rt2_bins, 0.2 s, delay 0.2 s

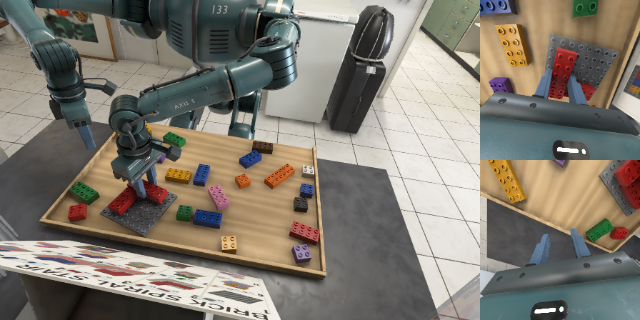R 458 -174 102, 0 0 -100, 71 70 0, 41. L 517 10 46, 0 1 -100, 98 -18 0, 31. Base. Camera 872 296 549, -71 -13 -69, -25 96 8

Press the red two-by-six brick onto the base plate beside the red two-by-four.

0 128 128 128 128 128 128 161 128 128 126 128 128 128 213 128 128 128
